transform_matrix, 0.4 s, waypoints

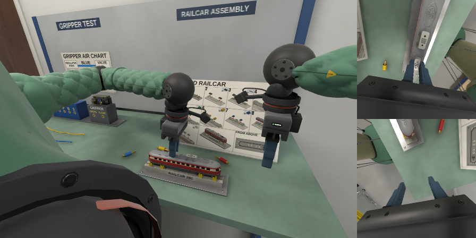R 506 -180 154, 0 0 -100, 99 13 0, 60. L 455 80 93, -3 10 -99, -96 -29 0, 13. Base. Camera 101 -206 405, 74 55 -40, 59 -81 -3
right matrix: -0.128 0.992 0.000 0.506 0.992 0.128 0.002 -0.180 0.002 0.000 -1.000 0.154; gripper: 0.060
left matrix: 0.290 -0.957 -0.030 0.455 -0.951 -0.292 0.104 0.080 -0.108 -0.002 -0.994 0.093; gripper: 0.013
base: 0.000 0.000 0.000

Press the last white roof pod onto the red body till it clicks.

right matrix: -0.129 0.992 0.000 0.506 0.992 0.129 0.003 -0.180 0.003 0.001 -1.000 0.154
left matrix: 0.290 -0.957 -0.031 0.455 -0.951 -0.292 0.104 0.079 -0.109 -0.001 -0.994 0.094; gripper: 0.024
